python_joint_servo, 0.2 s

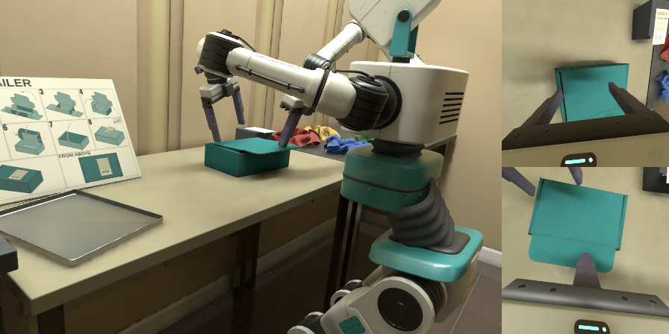R joints 138 5 -119 115 -72 57 98, 399 1 104, 35 0 -94, -3 -100 0, 0. L joints 106 29 -100 72 -59 78 43, 553 94 130, -1 -38 -93, 5 -93 38, 114. Torso joints 253. Base. Camera -286 968 334, 62 -74 -26, -75 -66 8
right.servo_j([2.405, 0.091, -2.079, 2.003, -1.263, 0.991, 1.719])
right.gripper.move(0.000)
left.servo_j([1.851, 0.513, -1.746, 1.260, -1.030, 1.366, 0.751])
left.gripper.move(0.114)
torso.move(0.253)
base.move(0.000, 0.000, 0.000)

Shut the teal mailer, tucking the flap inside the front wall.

right.servo_j([2.404, 0.072, -2.084, 2.013, -1.273, 0.980, 1.759])
left.servo_j([1.815, 0.512, -1.749, 1.251, -1.041, 1.351, 0.704])
